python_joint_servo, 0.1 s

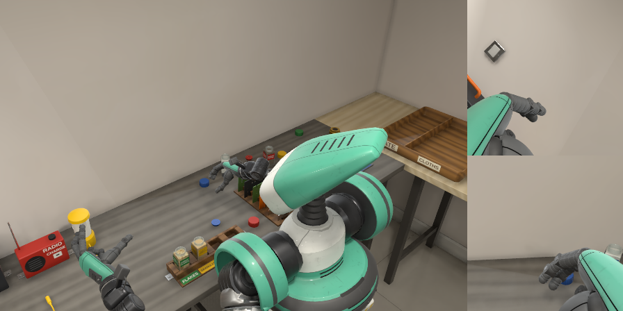R joints 32 26 -26 112 19 -66 68, 584 -90 155, 34 54 -77, 92 -35 15, 60, tips 15 9 125, 24 84 125, 6 84 125, -10 40 66, -21 40 59. L joints -48 28 78 140 113 -27 48, 334 427 391, 76 -65 2, -64 -75 -18, 96, tips 15 12 123, 23 -106 124, 6 -106 125, -10 -40 66, -21 -39 60. Torso joints 285. Base. Camera -456 633 1130, 65 -51 -56, -62 -79 0
right.servo_j([0.551, 0.457, -0.451, 1.957, 0.327, -1.159, 1.191])
right.gripper.move(0.060)
right.move_thumb(0.015, 0.009, 0.125)
right.move_index(0.024, 0.084, 0.125)
right.move_middle(0.006, 0.084, 0.125)
right.move_ring(-0.010, 0.040, 0.066)
right.move_little(-0.021, 0.040, 0.059)
left.servo_j([-0.842, 0.496, 1.366, 2.446, 1.964, -0.468, 0.841])
left.gripper.move(0.096)
left.move_thumb(0.015, 0.012, 0.123)
left.move_index(0.023, -0.106, 0.124)
left.move_middle(0.006, -0.106, 0.125)
left.move_ring(-0.010, -0.040, 0.066)
left.move_little(-0.021, -0.039, 0.060)
torso.move(0.285)
base.move(0.000, 0.000, 0.000)

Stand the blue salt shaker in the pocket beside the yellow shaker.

right.servo_j([0.554, 0.454, -0.455, 1.960, 0.321, -1.164, 1.193])
right.move_little(-0.021, 0.040, 0.060)
left.servo_j([-0.834, 0.492, 1.364, 2.438, 1.973, -0.476, 0.830])
left.move_middle(0.005, -0.106, 0.125)
base.move(0.016, -0.050, 0.000)
